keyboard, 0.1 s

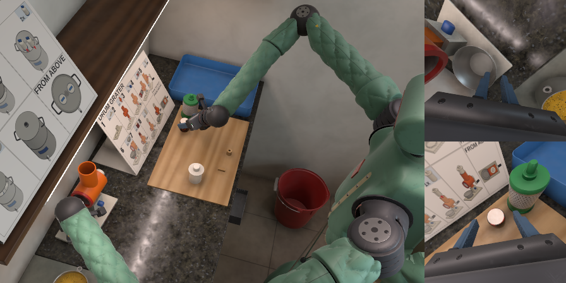R 36 1317 1235, -51 71 49, 69 0 73, 76. L -305 1316 692, -6 98 19, 18 20 -96, 24. Camera 1389, 8 76 65, 99 -10 0

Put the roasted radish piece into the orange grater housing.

R> a3 f4 w2 L> r5 s1
